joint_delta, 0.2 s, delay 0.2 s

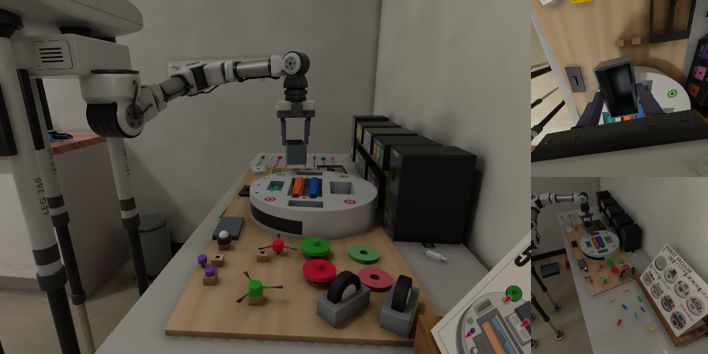R joints -81 105 84 103 74 92 57, 673 224 177, 0 0 -100, 99 16 0, 58. Torso joints 638. Base. Camera 720 -696 339, -15 95 -29, 99 15 -2

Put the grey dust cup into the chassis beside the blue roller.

R670502521419504499490497 B500500500
